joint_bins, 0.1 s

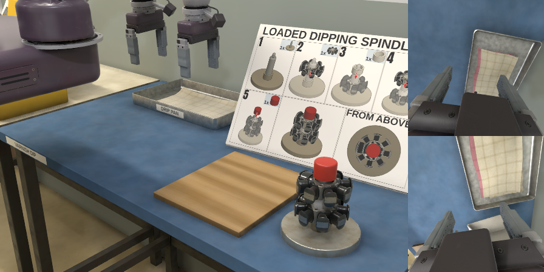R joints -15 38 28 78 -1 34 -74, 501 -71 155, 5 1 -100, 100 -1 5, 90. L joints -8 38 24 84 0 31 98, 501 128 157, 5 0 -100, 100 0 5, 89. Torso joints 775. Base. Camera -351 -910 466, 66 64 -38, 69 -72 -2

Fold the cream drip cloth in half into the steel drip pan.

127 120 130 136 128 127 129 255 127 120 130 136 127 127 130 255 128 128 128 128
